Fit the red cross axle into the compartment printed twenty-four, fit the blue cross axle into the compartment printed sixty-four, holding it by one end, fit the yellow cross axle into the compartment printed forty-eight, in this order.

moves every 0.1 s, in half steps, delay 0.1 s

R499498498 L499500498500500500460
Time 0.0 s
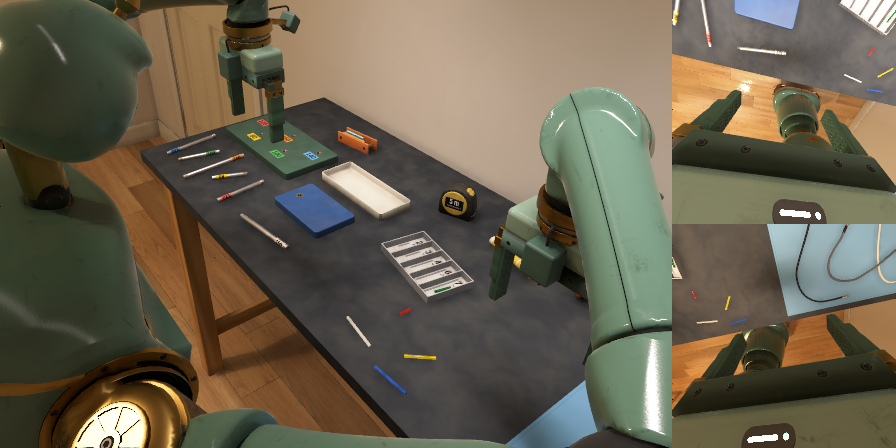C536 R555613356500600499559500419110e540577289 L469600453500600500559500419110e400560474

L507504493500500500460
R498500497 L524514485500500500460
R497500492 L543526475500502500476
R497500488 L562538463
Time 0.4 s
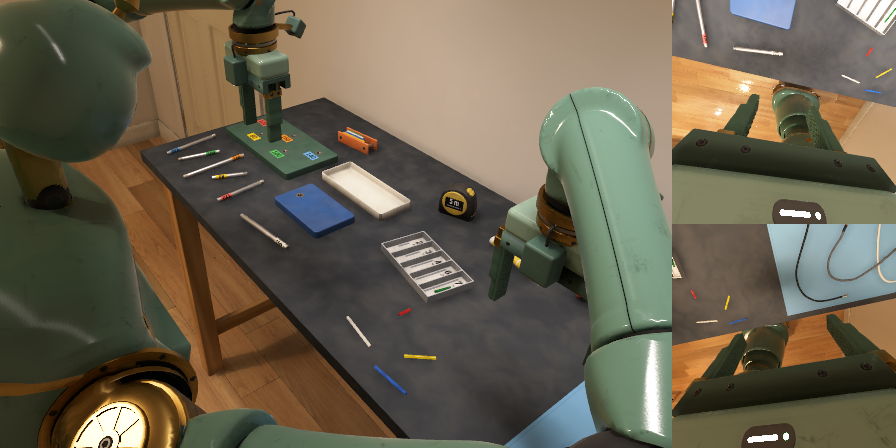C536 R555612356500600499559500419110e540577289 L471601451500600500559500419065e403560473

R496498486 L575548454
R494498483 L585556448502502499500
R493500481 L590558445501504497500
R493500478 L594558443499504498500
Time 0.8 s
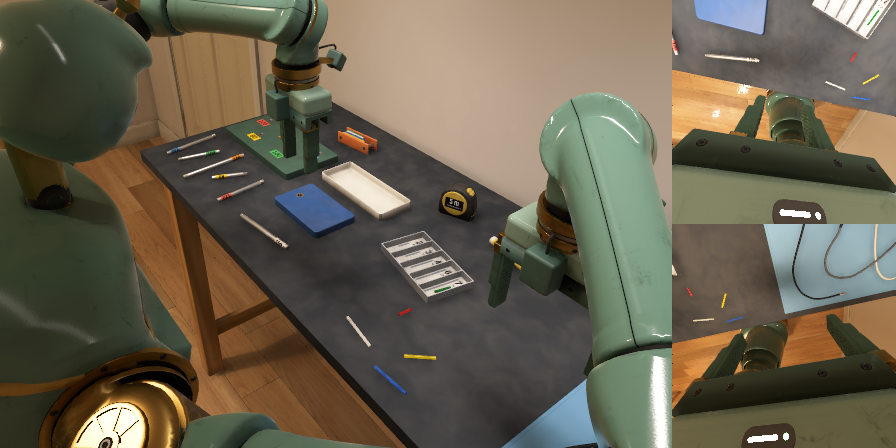C536 R554612353500600500559500419110e539578286 L488612441499600500557501418050e419562470

R493500478 L592558444
R493498478 L592560444501504497500
R493498478 L592560444
R493498481 L593558445
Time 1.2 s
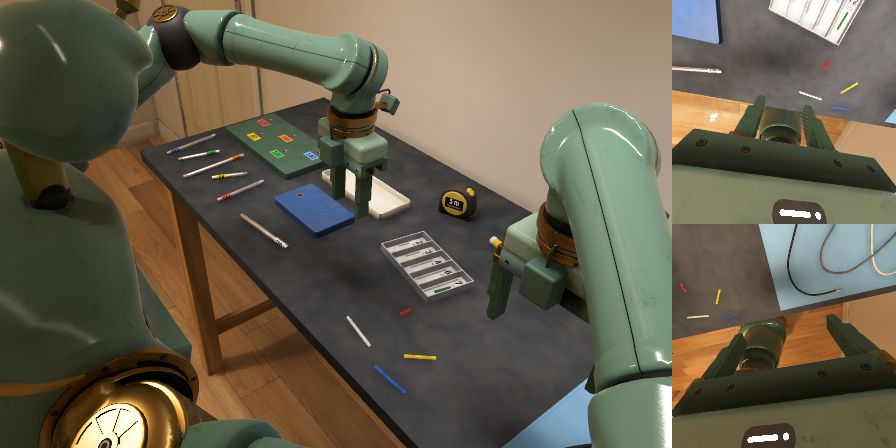C536 R553613348500600500559500419110e538578282 L507625430499600500555501417050e440568462

R494500483 L586554450501502497500
R495500484 L575548454
R495498489 L557536463499502498500
R495498492 L539524475
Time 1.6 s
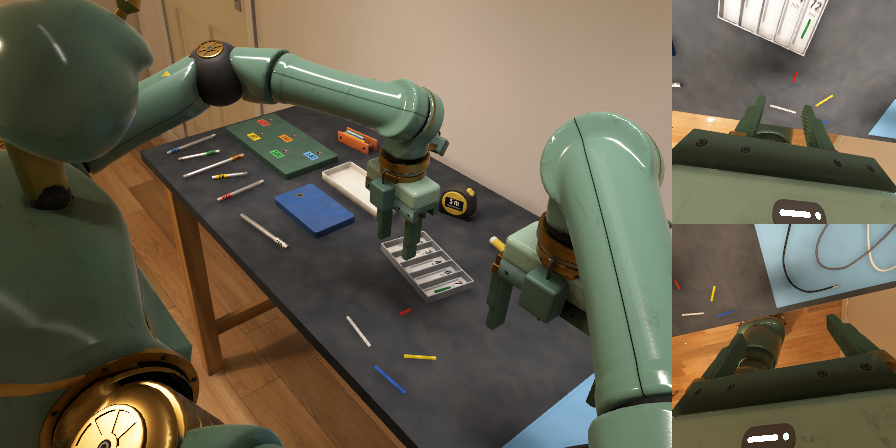C536 R552613345500600500559500419110e537579278 L524635419499600500554501416050e456577449

L523512488501502497500
hold
L502500499
hold
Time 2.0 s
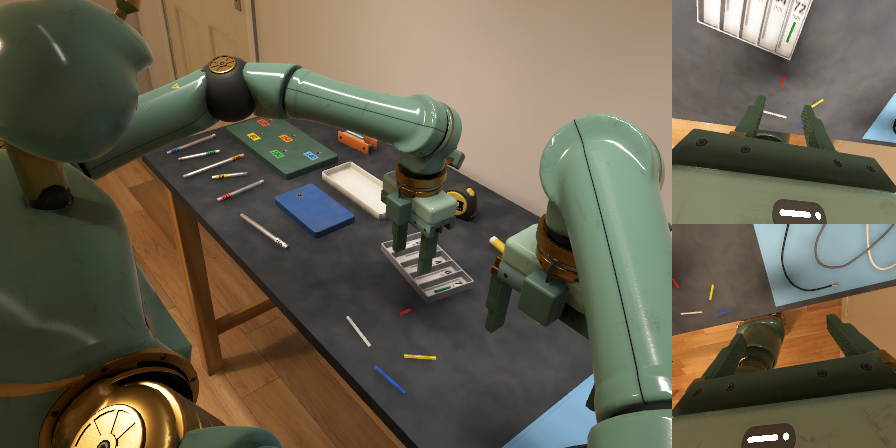C536 R552613344500600500559500419110e536579277 L529638417500600500553500415050e461580443

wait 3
R499498498 L498496501
hold
hold
R497498499
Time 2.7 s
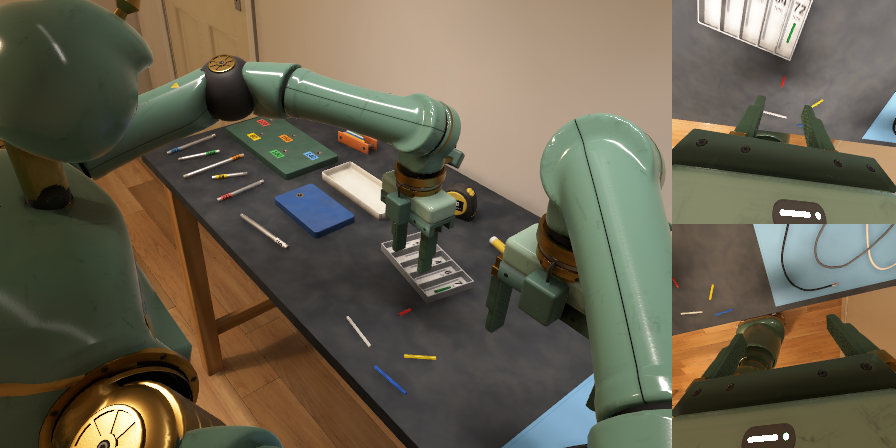C536 R552612344500600500559500419110e536579277 L528638417500600500553500416050e461580444

hold
R498500501 L499500498
R501512502e501506502 L500512500e503520508
R501528502e504518500 L500530500e507542515
R503546501498500501500e505530497 L501548502498500501500e510554520
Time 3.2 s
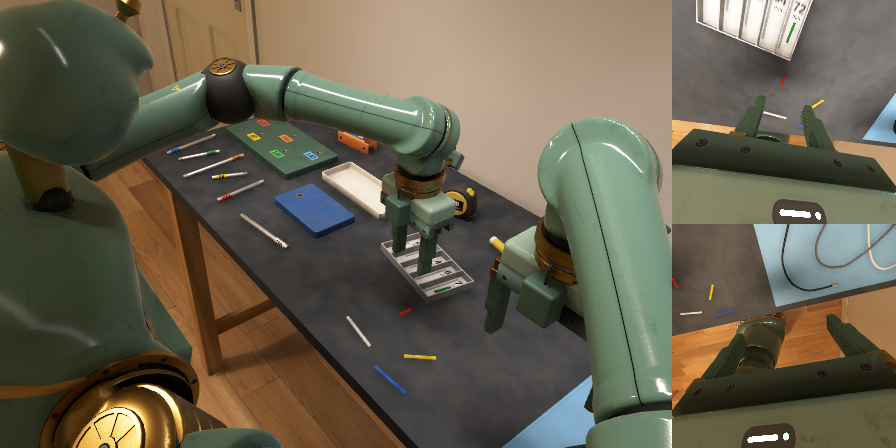C536 R551614344500600499559500419110e536579277 L528640417500600500553500415050e461582444

R503552501e508538497 L501552502e510552520
R500546500e508540497 L500546500e510546520
R497540499e508540497 L499540498e509540518
R497536499e508538497 L497536499e509536518
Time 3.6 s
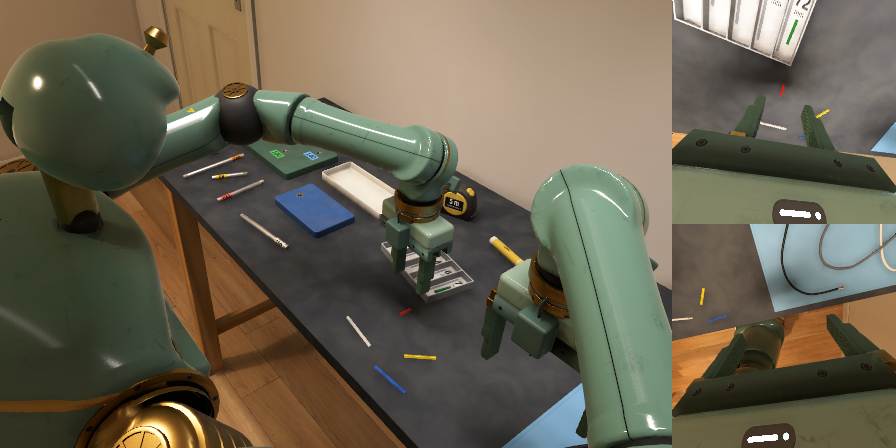C536 R552625345499600499559500419110e538587277 L529650417500600499553500415050e463592448

R499534498e506538498 L497534499e509534518
R499536498e508540497 L499536498e509534518
R498532497e508540497 L499530498e509528518
R495516496e505530497 L497514499e506516513
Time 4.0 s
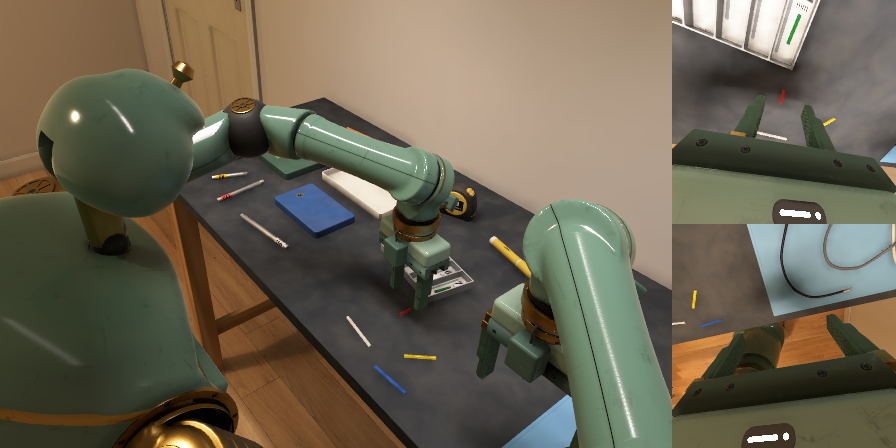C536 R552633344499600499559500419110e540595276 L529658417500600500553500415050e465600452

R496502498502500499500e501512497 L496500498502500499500
hold
R496498498
hold
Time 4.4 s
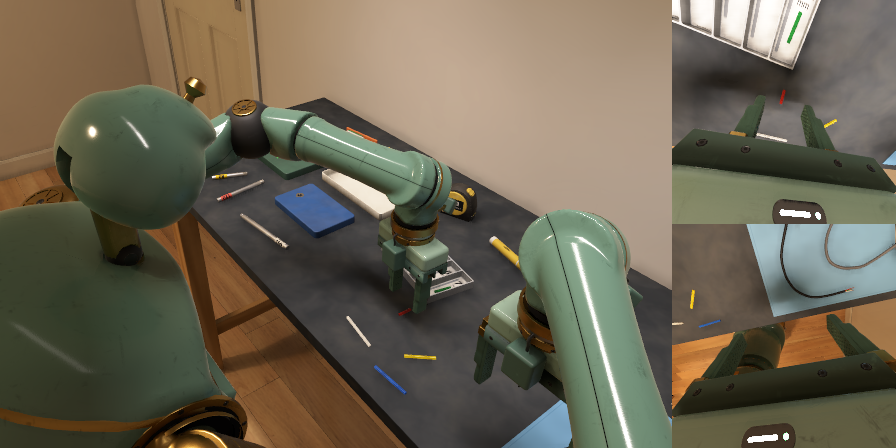C536 R551633344500600500559500419110e540599276 L528659417500600501553500415050e466601454

L501502502
L498506501500500500472
L498518501498502501500
L498532504
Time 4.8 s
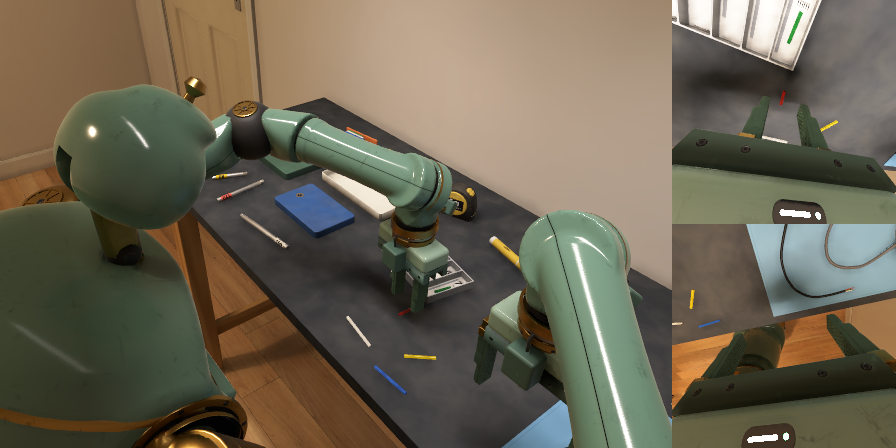C536 R551633344500600500559500419110e540599276 L528660417500600500553500415025e466602454

L498536504500502500500
L498530501
L500518500
L500508500
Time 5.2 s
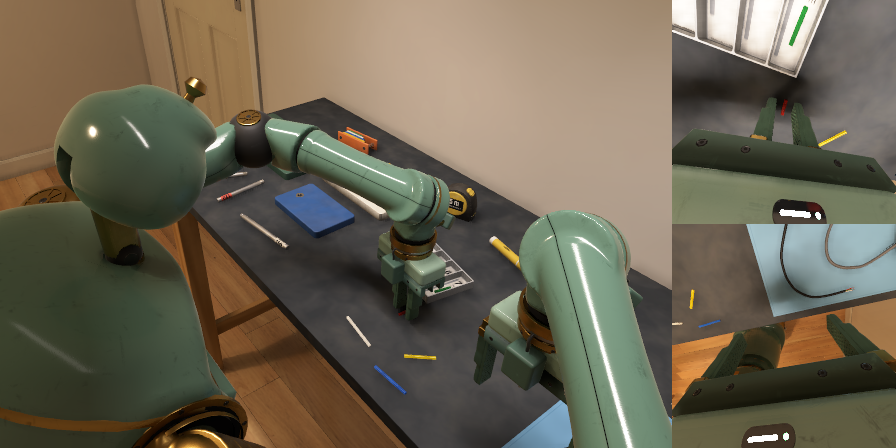C536 R551634344500600500559500419110e540599276 L528667418500600500552500415022e466606455

hold
hold
L497504499500500500478
hold
L500500500500500500504
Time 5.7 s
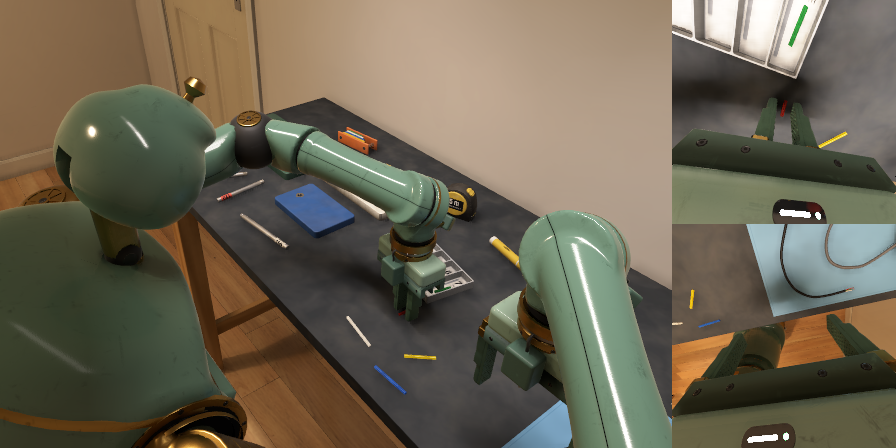C536 R551634344500600500559500419110e540599276 L528667418500600500552500415020e466607455

hold
hold
hold
hold
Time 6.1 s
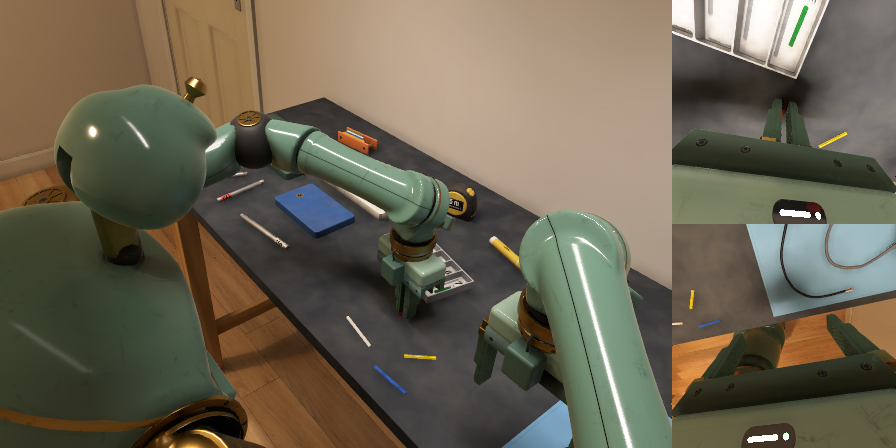C536 R551634344500600500559500419110e540599276 L528667418500600500552500415008e466607455

L499498498500500500492
hold
hold
hold
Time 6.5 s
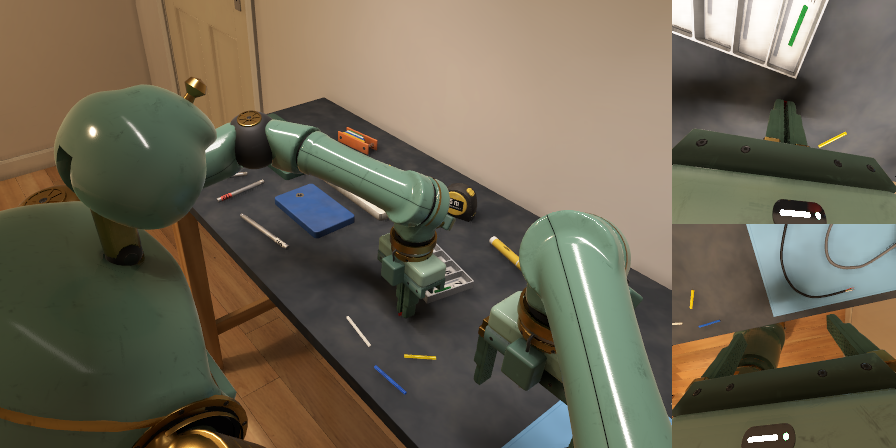C536 R551634344500600500559500419110e540599276 L528667418500600500552500415003e466607455

L498490501
L499478503
L501464521500502500500
L501458542500504500500
